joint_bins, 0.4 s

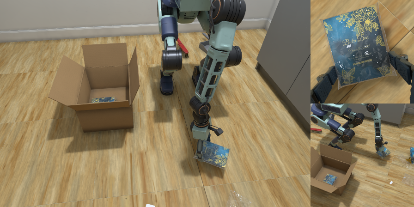R joints 1 104 -13 64 -97 -24 -136, 510 -25 76, 12 20 -97, 86 -52 0, 110. Torso joints 23. Camera 1048 -328 951, -71 8 -70, 11 99 0

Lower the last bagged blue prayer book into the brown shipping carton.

154 94 141 187 223 125 32 183 128
